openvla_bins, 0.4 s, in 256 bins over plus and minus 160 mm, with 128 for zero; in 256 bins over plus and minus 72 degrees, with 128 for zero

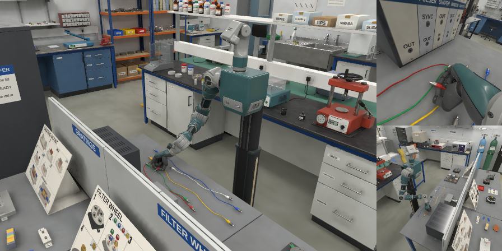R -176 259 1678, -23 97 5, -87 -23 44, 3, tips 18 33 106, 18 59 108, 7 43 74, -10 40 66, -21 39 60. Base. Camera 946, 1 -91 -42

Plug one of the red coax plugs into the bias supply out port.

128 128 128 128 128 128 0 129 139 122 131 117 121 128 128 126 128 128 126 128 128 126 128 128 128
